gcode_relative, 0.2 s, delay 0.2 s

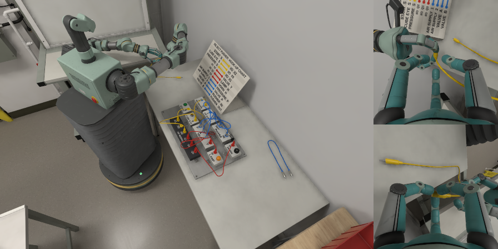R 541 -54 105, -43 20 -88, -16 94 30, 10, tips 0 -13 131, 10 5 131, -14 6 131. L 517 -1 134, 45 -82 -35, -82 -23 -53, 29, tips 0 23 147, 20 -11 147, -20 -11 147. Base. Camera -372 -865 1044, 47 33 -82, 58 -82 0

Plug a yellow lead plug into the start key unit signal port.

T1 G91 G1 X0.0 Y0.0 Z0.0 A0.0 B0.0 C0.0 S0.0
T2 G91 G1 X6.9 Y-11.5 Z-5.3 A-0.5 B-0.1 C-0.1 S29.6
